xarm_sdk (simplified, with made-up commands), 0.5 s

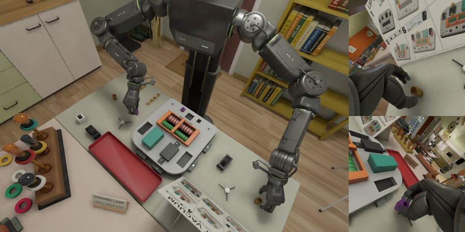R 444 -140 104, 1 0 -100, 98 19 1, 13, tips 13 27 104, 20 52 105, 6 53 105, -8 34 49, -18 33 44. L 534 529 54, 0 0 -100, -92 -40 0, 40, tips 12 -13 104, 20 -66 106, 5 -66 106, -8 -33 56, -18 -33 50. Base. Camera 833 251 813, -52 -24 -82, -47 88 4
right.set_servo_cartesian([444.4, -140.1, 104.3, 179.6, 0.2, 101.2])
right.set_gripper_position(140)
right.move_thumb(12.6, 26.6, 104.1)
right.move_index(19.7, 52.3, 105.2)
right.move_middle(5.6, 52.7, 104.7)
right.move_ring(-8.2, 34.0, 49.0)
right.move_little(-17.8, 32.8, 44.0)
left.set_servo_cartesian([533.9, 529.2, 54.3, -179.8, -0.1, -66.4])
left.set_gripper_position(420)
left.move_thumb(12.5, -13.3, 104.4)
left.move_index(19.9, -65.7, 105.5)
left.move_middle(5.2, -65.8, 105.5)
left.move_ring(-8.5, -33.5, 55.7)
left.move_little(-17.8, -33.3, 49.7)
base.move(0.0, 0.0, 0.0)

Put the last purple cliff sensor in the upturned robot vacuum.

right.set_servo_cartesian([392.2, -26.3, 133.5, 179.8, -0.3, 127.2])
right.set_gripper_position(0)
right.move_thumb(13.6, 38.7, 100.1)
right.move_index(18.6, 45.3, 103.1)
right.move_middle(5.2, 46.2, 102.2)
right.move_ring(-8.2, 34.6, 48.1)
right.move_little(-17.8, 33.8, 43.3)
left.set_servo_cartesian([533.8, 529.2, 54.4, -179.7, -0.1, -66.4])
left.set_gripper_position(422)
left.move_thumb(12.6, -13.7, 104.4)
left.move_index(19.8, -65.8, 105.5)
left.move_middle(5.2, -65.9, 105.5)
left.move_ring(-8.5, -33.4, 55.6)
left.move_little(-17.5, -33.3, 49.8)
base.move(-0.1, 0.1, 0.0)
